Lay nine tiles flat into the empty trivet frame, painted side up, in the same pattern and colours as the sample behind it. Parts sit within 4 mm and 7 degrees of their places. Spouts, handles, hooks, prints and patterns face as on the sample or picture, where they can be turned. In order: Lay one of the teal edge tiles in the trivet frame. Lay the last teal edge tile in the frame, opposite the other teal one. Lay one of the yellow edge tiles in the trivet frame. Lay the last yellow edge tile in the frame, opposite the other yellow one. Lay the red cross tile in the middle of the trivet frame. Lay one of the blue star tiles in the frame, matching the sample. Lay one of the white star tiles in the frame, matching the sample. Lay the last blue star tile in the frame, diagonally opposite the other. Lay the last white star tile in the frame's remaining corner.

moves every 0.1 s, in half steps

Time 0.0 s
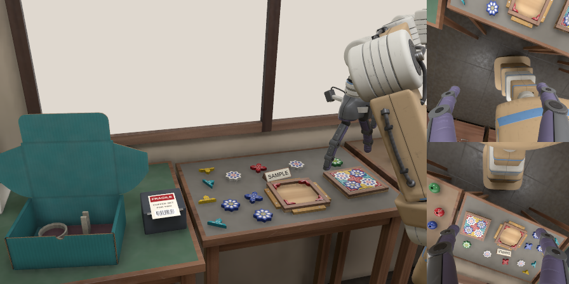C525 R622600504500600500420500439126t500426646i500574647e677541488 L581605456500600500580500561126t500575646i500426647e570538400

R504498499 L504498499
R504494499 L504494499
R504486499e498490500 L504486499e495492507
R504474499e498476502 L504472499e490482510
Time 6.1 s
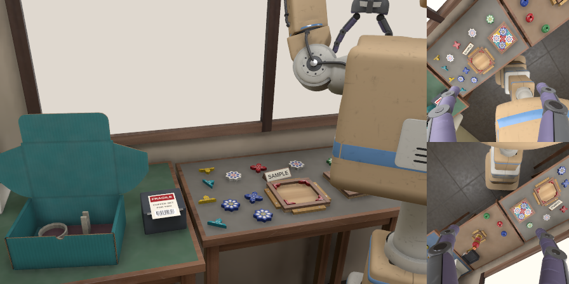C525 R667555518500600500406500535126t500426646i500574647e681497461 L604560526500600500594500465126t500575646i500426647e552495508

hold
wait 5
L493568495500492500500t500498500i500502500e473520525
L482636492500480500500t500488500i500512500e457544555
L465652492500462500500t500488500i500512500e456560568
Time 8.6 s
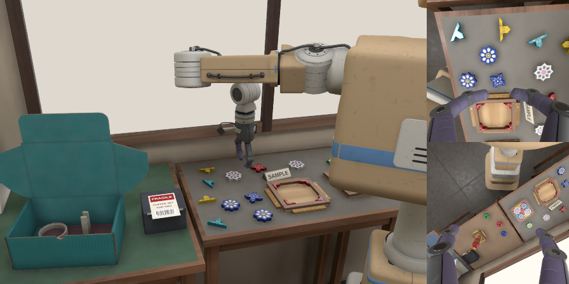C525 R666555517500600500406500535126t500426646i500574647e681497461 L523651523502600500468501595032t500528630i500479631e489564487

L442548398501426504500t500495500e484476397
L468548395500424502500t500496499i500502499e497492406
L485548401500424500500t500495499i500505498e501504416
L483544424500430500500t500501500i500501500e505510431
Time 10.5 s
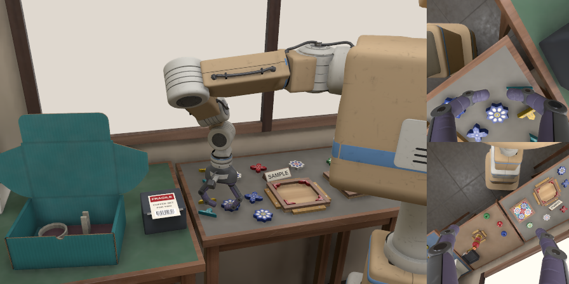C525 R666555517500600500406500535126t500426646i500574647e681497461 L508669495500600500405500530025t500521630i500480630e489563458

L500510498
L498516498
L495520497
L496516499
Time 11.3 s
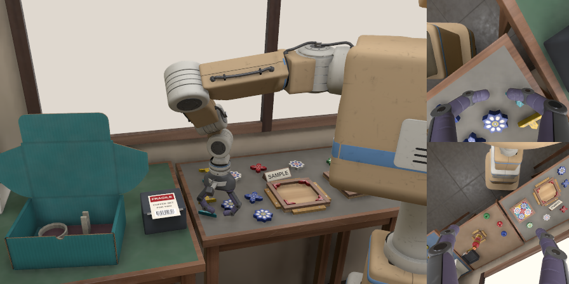C525 R666555518500600500406500535126t500426646i500574647e681497461 L507675495500600500405500530025t500521630i500480630e489566460

L500490498
L500484498500494500500
L495482497500476500500e501496487
L489486496500454500500e502500483
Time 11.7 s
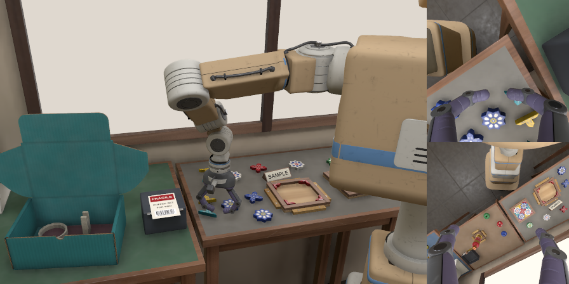C525 R666555518500600500406500535126t500426646i500574647e681497461 L507673495500600500403500523025t500521630i500480630e489565459

L481490498500430500500e504508483
L477494497500412500500e503508479
L475494500500402500500e504510483
L473496500500398500500e505512485
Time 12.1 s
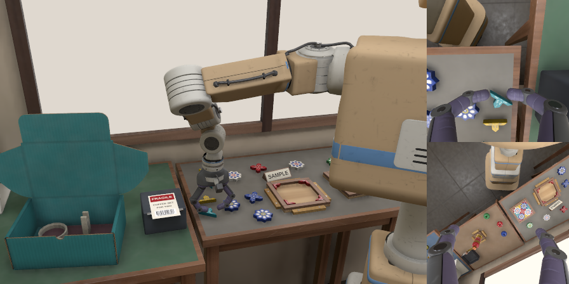C525 R666555517500600500406500535126t500426646i500574647e681497461 L502672495500600500407500463025t500521630i500480630e490567454

L473498498500398500500e507518484
L473498498500400502500e507520486
L473498498500396502500e506516488
L475500498500400500500e506518490
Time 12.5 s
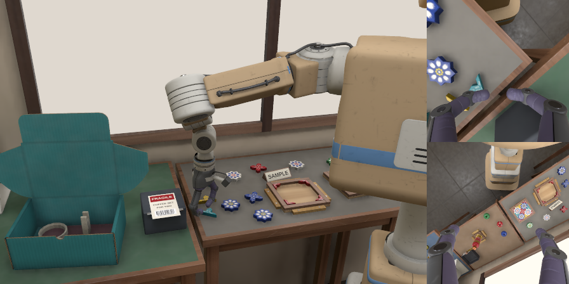C525 R667555517500600500406500535126t500426646i500574647e681497461 L496672495500600500450500413025t500521630i500480630e491570451

L475504500500404500500e506524492
L479508499500416500500e507524494
L485510497500438500500
L491508498500462500500
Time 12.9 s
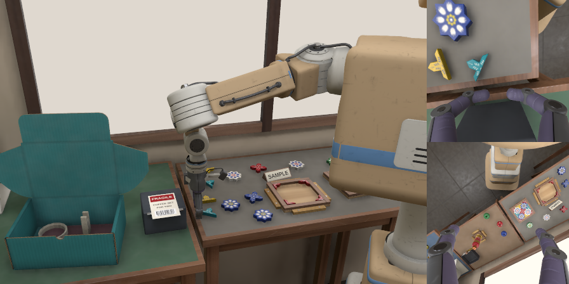C525 R666555518500600500406500535126t500426646i500574647e681497461 L491674495501600500519500402025t500521630i500480630e493575450

L498502498500484502500
hold
L501498496500500500500
hold
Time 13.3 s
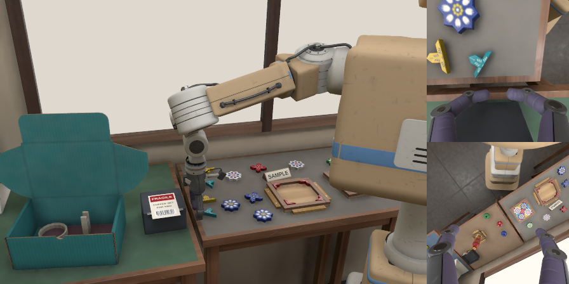C525 R667555518500600500406500535126t500426646i500574647e681497461 L490675495500600500527500404025t500521630i500480630e493576450

hold
L505490503500490500500
L508484508500478500500
L514484517500460500500
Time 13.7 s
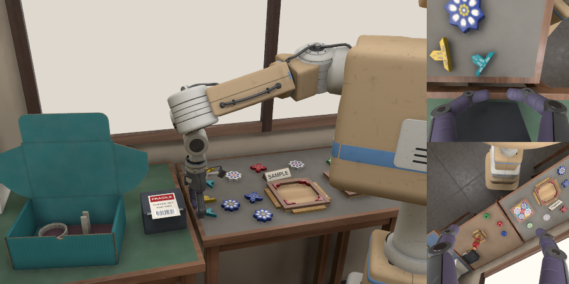C525 R666555517500600500406500535126t500426646i500574647e681497461 L491673496500600500534500406025t500521630i500480630e493576450

L520486524500444500500e495504522
L526490531500430500500e493504530
L528496533500422500500
L526502531500426502500
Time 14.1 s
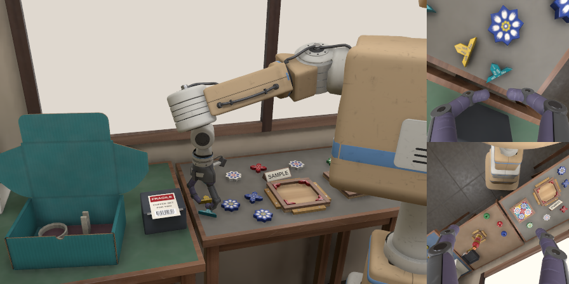C525 R667555518500600500406500535126t500426646i500574647e681497461 L496672503500600500575500434025t500521630i500480630e492577456

L522508526500434500500
L515510521502452500500
L511508512502470500500
L507502503500486500500
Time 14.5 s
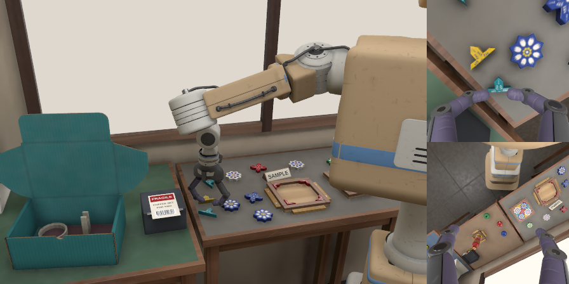C525 R666555518500600500406500535126t500426646i500574647e681497461 L499675507500600500594500465025t500521630i500480630e492581460

L502498500
hold
hold
L501510496
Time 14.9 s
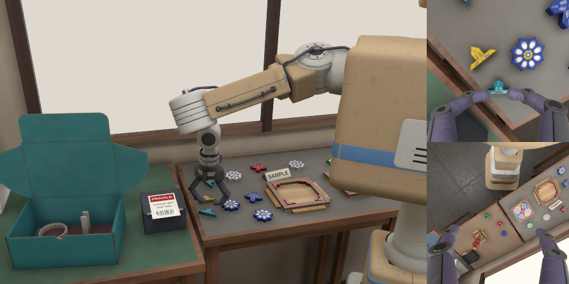C525 R666555518500600500406500535126t500426646i500574647e681497461 L499675508500600500594500467025t500521630i500480630e492581461

L501522496
L502524498
L502522498
L502516498e506516499
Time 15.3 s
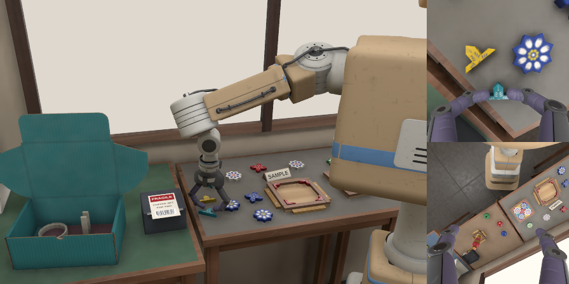C525 R666555518500600500406500535126t500426646i500574647e681497461 L499680507500600500594500467025t500521630i500480630e493584461

L502510498
hold
hold
hold
Lt500494500i500505500
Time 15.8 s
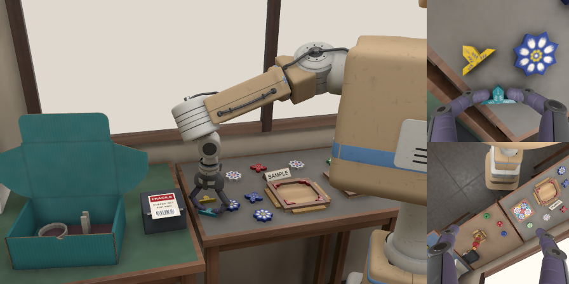C525 R666555518500600500406500535126t500426646i500574647e681497461 L499682507500600500594500467024t500521630i500480630e493585461

hold
Li500505500
Lt500497500i500505500
Lt500502500i500501500
Lt500500498i500503498
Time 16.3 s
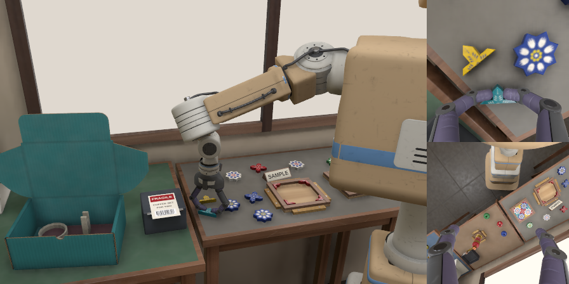C525 R666555518500600500406500535126t500426646i500574647e681497461 L499682507500600500594500467014t500516630i500485631e493585461

Lt500498497i500506496
Lt500496497i500507496
L502494498
L502486498t500495499i500506498
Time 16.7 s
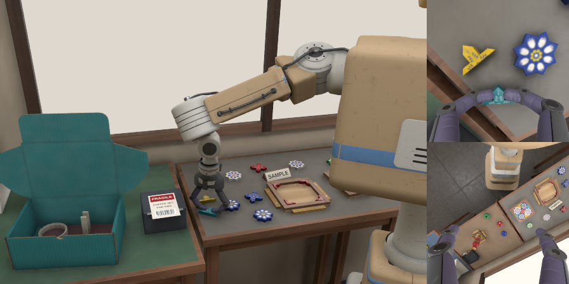C525 R666555518500600500406500535126t500426646i500574647e681497461 L499682507500600500594500467013t500516629i500487629e493585461

L502478498
L502470500
L502466498500502500500i500508497
L504464499500504500500
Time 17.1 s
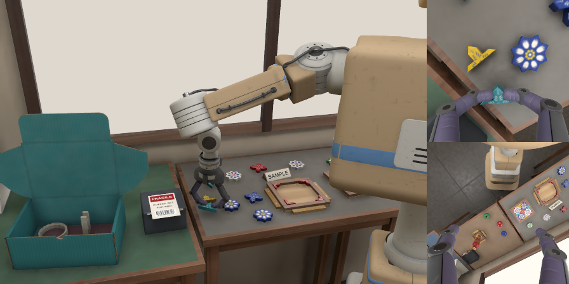C525 R666555518500600500406500535126t500426646i500574647e681497461 L499676507500600500594500466012t500515630i500486630e492582460

L513468501500516500500
L524470507500534500500e490476519
L540476511500556500500e488470536
L557486516500580500500
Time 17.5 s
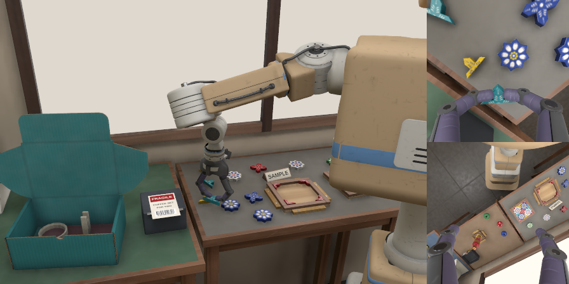C525 R666555517500600500406500535126t500426646i500574647e681497461 L504671509500600500583500444012t500515630i500487630e490577464

L570492521500596500500
L571494523500600500500
L569496523500600500500e499454601
L571496525500604500500e512436631
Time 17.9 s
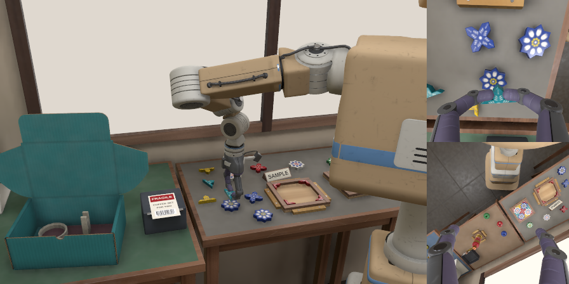C525 R667555518500600500406500535126t500426646i500574647e681497461 L517670514499600500533501406012t500515630i500487630e489570481

L575496522500604498500e529446633
L575496522500600498500e537474608
Re492504502 L573496522500600498500e541498587
L573496522500602498500e543516570
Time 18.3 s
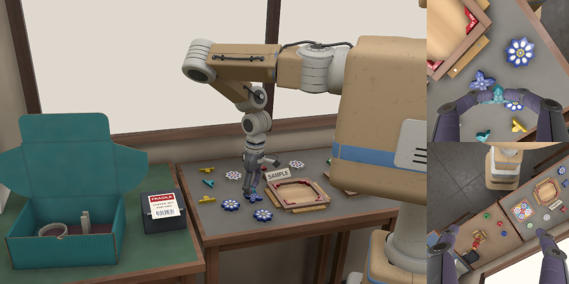C525 R667555518500600500406500535126t500426646i500574647e681497461 L535670520499600501449500414012t500515630i500487630e497563506

Re500498500 L576498519500604498500e546524565
L573498522500602500500
L573498522500600500500
L571496523500600500500
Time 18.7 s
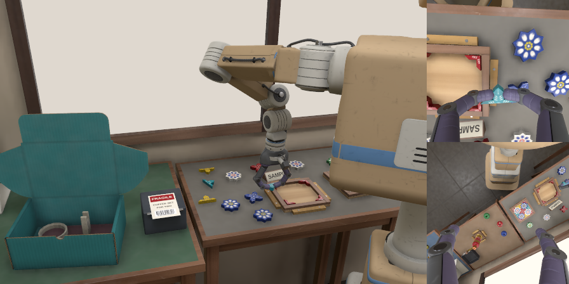C525 R667555518500600500406500535126t500426646i500574647e681496461 L551670525500600500403500475012t500515630i500487630e508567521

L571496523500602500500
L570496521500600500500e570504554
L573498522500602500500e571500551
L573498522502604500500e578498546
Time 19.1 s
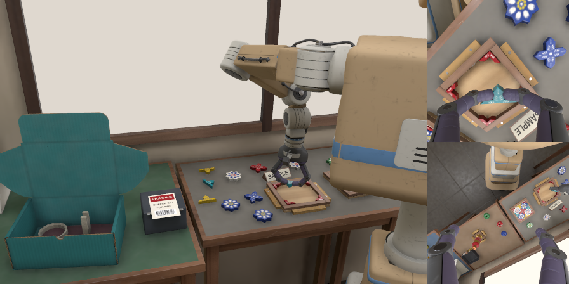C525 R666555518500600500406500535126t500426646i500574647e681496461 L566670530500600500413500548012t500515630i500487630e523569533

L571504523502600500500e574500538
L562514521500590500500
L553520515500574500500
L535518508500550500500
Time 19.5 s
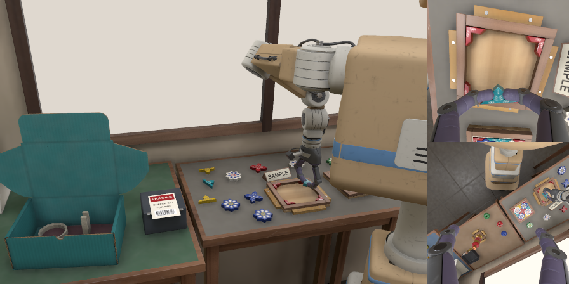C525 R667555518500600500406500535126t500426646i500574647e681496461 L580673535500600500462500592012t500515630i500487630e538570540

L519512504502528500500
hold
hold
L500496498500500500500
